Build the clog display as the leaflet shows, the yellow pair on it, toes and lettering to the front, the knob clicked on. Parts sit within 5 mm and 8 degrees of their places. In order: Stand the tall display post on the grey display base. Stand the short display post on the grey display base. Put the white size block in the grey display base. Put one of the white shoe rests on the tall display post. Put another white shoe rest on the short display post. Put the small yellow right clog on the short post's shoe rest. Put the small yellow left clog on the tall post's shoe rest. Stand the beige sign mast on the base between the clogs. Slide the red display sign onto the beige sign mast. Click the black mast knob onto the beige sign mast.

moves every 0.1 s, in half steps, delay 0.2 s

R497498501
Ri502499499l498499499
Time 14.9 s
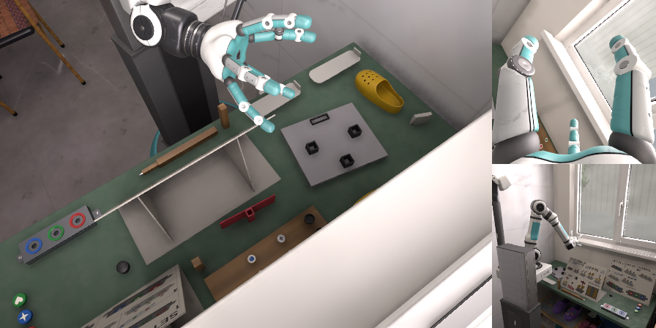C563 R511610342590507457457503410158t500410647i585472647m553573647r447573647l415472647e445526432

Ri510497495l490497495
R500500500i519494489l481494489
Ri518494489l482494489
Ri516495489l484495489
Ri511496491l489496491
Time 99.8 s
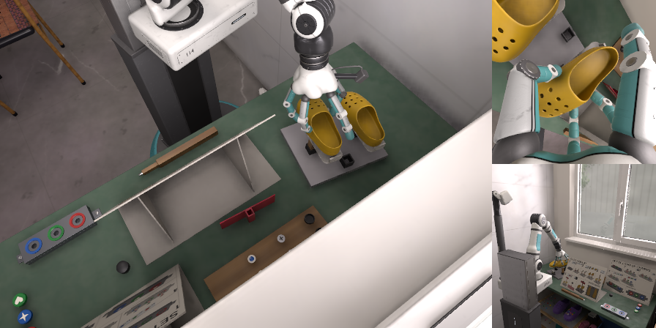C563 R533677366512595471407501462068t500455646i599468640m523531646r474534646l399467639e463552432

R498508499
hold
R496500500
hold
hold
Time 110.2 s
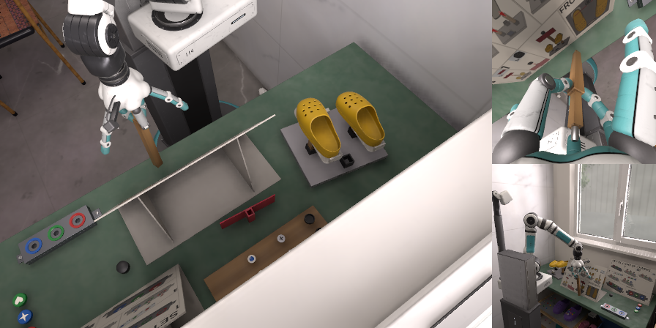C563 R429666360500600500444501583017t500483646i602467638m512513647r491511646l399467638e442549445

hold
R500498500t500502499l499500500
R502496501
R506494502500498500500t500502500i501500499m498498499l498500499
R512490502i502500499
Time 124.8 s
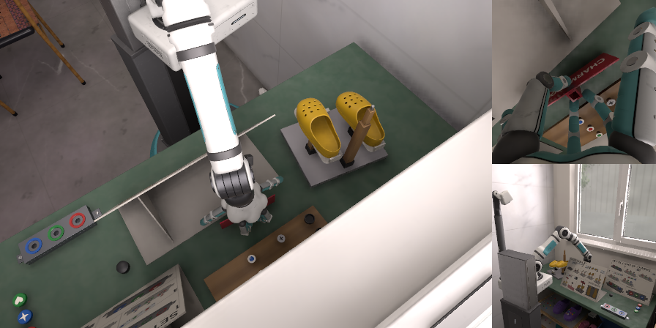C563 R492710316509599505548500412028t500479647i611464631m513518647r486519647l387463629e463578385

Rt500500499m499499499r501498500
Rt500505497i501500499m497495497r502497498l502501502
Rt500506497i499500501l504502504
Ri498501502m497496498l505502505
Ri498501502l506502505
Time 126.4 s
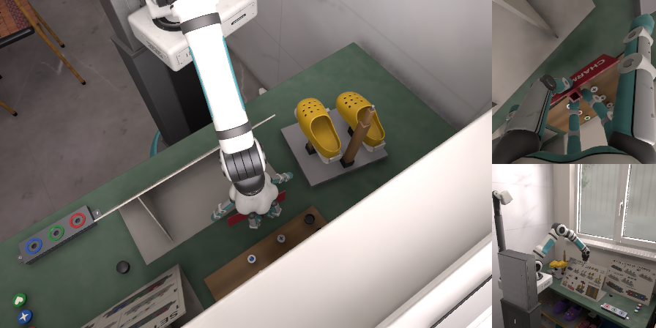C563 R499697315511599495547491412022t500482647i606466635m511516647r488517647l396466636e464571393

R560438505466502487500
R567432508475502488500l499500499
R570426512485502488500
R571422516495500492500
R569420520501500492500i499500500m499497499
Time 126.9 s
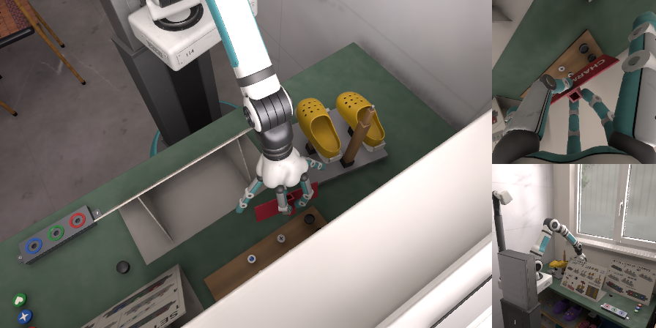C563 R517680315520592466542461418023t500482647i609465633m512516647r488517647l393466634e465561408

R569420526503502493500
R566422534505502493500i499500501l499499500
R563422543507500494500
R559424548510498497500
R553430552520498503500t500503499l499500499
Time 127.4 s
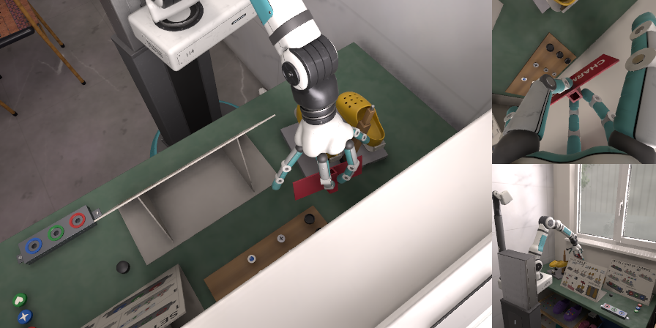C563 R537659322525590465537457418023t500482647i608465633m512516647r488517647l392465634e466558417

R548438554529500509500i501500499
R541446556534500513500
R535454560535498515500
R532460568532498516500t500504498i499500500r501499499
R530470573527500514500
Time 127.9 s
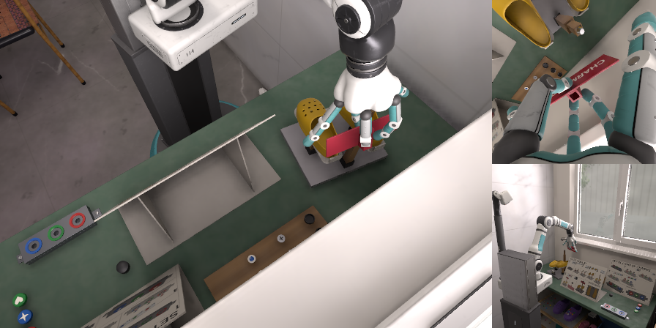C563 R551641336521596483539476411023t500482648i608465633m512516647r488517647l393465635e470558419

R523490564518500509500
R512506547511500504500
R503508525
hold
R496500499500500500500
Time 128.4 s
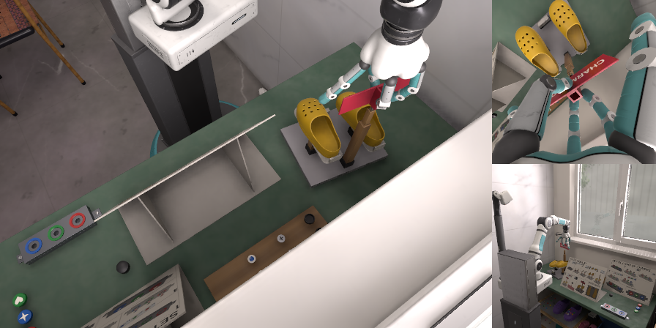C563 R558636354511599504541499409023t500482647i607465634m512516647r488517646l393466635e476561419

hold
hold
R494504500501500498500
R492510499503500497500
R494512500
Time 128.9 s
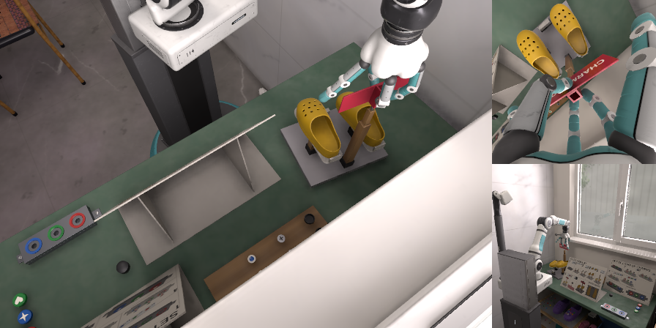C563 R559637355510599504541500409023t500482647i607465633m512516647r488517646l393466635e476561419

R496512499
R498512499
R497512501
R496512500
R496510500
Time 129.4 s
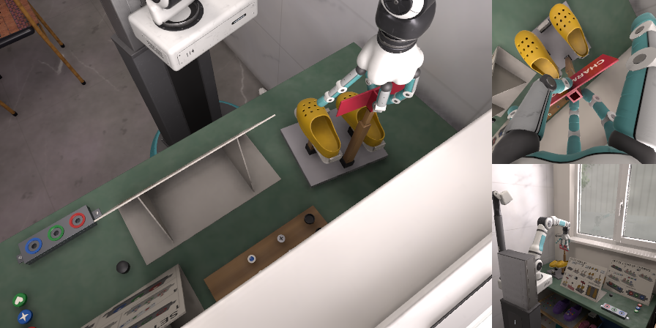C563 R558641354511599506541501409023t500482647i607465633m512516647r488517646l393466635e476561418

R496514499
R498520499
R497528501
R496532500
R496532500
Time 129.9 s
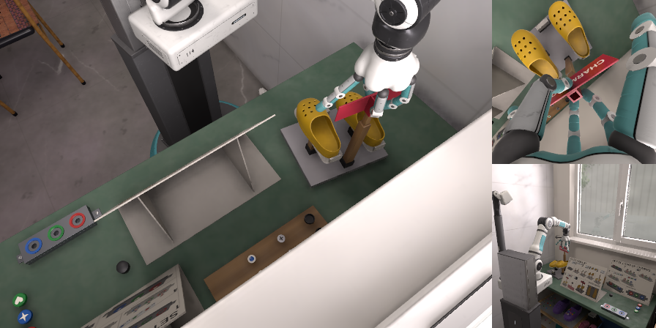C563 R558645354511599506541501409023t500482647i607465633m512516647r488517646l393466635e477561417

R496528500
R497522501
R497514501
R498506499
hold
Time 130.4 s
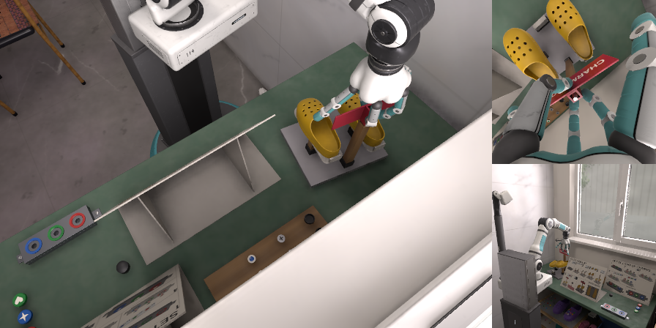C563 R558654355511599506541501409023t500482647i607465633m512516647r488517646l393466635e478562416

hold
Rt500503499m498497499r501499500
Rt500501500m499499500r500499500l499500499
Rt500499500m501500500r499500500l499500500
Rm501500500r499501500
Rt500499500m501501500
Rt500499500r499501500l500499500
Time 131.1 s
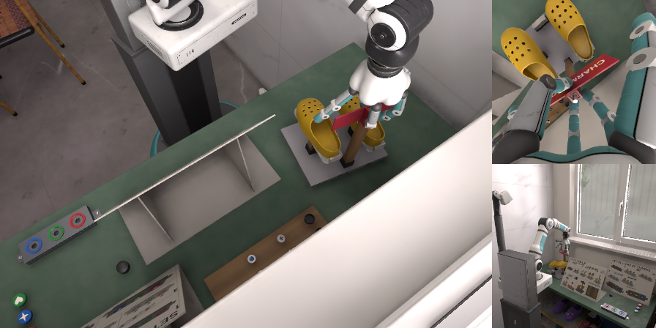C563 R558655355511599506541501409024t500482648i607465633m512517648r488517647l394466635e478563416

Rt500497500m502503500r498503500
Rt500492499i502499499m503505499r496506500l498499499
Rt500491499i504499497m504505499r495506500l496499497
Rt500494499i504499497m502504499r497504500l496499496
Rr499501500l496499496
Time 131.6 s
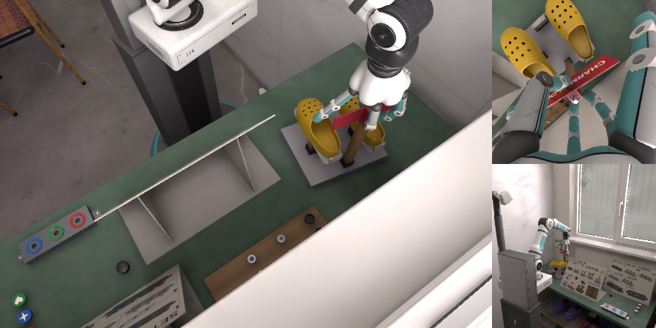C563 R558655355511599506541501409034t500476647i609465632m515520647r485522646l393465634e478563416

Ri502499498l497499497
Rr501499500
hold
Rl499500499
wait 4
R494498500
hold
hold
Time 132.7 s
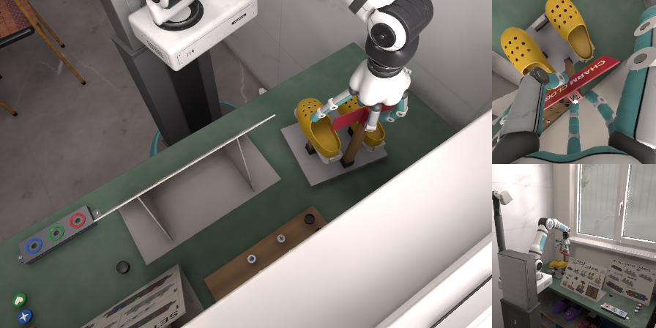C563 R558655355511599506541501409041t500472646i613463629m516523647r483523646l387463629e478563416

hold
R494470498500502500500t500497500m502502500r498502500
R486442492500506500500
R461426473500516500500r499502500
R437428453502526501500
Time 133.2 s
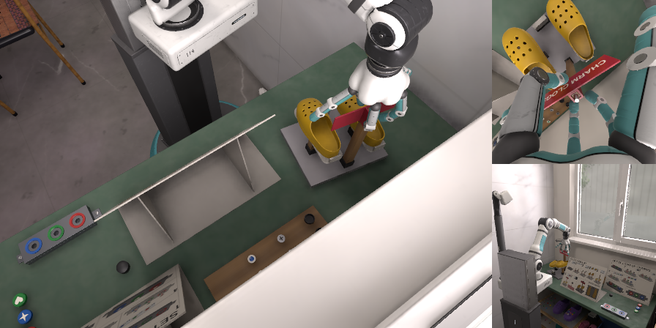C563 R558653354511599506540501408042t500471646i613463629m517523647r483523646l387463629e477562417

R419440437500534500500
R409458429498538499500
R402472425498542499500
R401480422498544499500
R400486424497546501500
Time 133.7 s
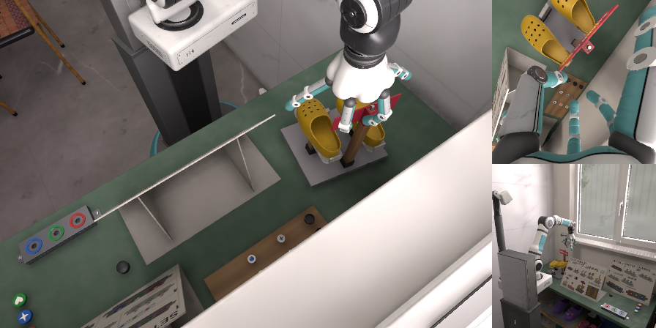C563 R541636341513599502516500401046t500469646i613463629m518525647r482525647l387463629e468558417

R400490424497548501500
R400496426500550500500
R400500426501552498500
R399504428501554498500
R398508430502554501500
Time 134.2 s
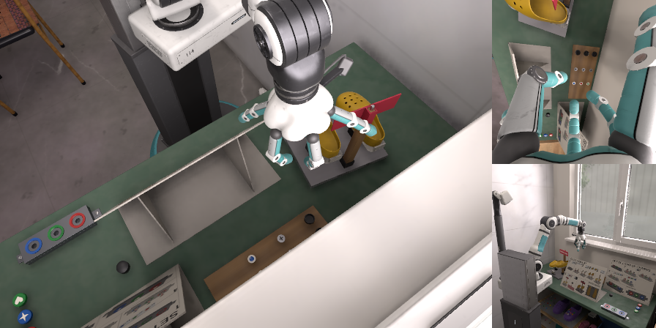C563 R514633320513599496472500404046t500469646i613463629m518525647r482525647l387463629e460558412

R396512431503554499500
R397516433503556499500
R396520435503556499500
R395524437503556499500
R396530442503556497500
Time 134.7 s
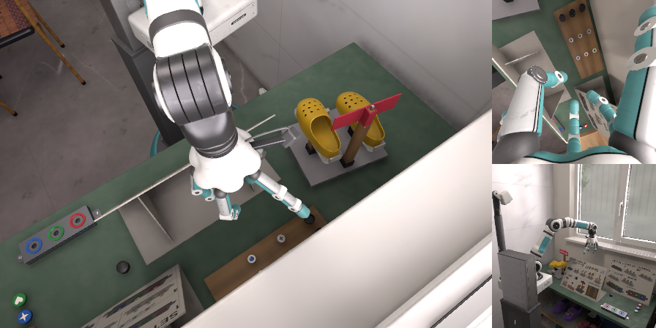C563 R487636300511599493428503431046t500469646i613463629m518525647r482525647l387463629e454562403

R396536446503556497500
R394542452501556498500
R394548458501556498500
R398554466503554497500
R400562471503552497500
